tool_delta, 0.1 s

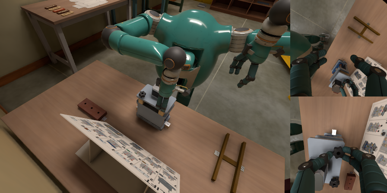R 107 485 379, 1 100 0, -42 1 -91, 21, tips 0 -22 144, 12 18 146, -12 15 146. L 383 350 422, -1 100 0, -12 0 -99, 60, tips 0 39 145, 12 -38 146, -12 -38 146. Base. Camera 682, 4 75 66, 100 -6 0

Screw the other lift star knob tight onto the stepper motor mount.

R500500499500500506485t500528487i500476490m500476490 L500500500500500500499t500500500i500500500m500500500 B500500500
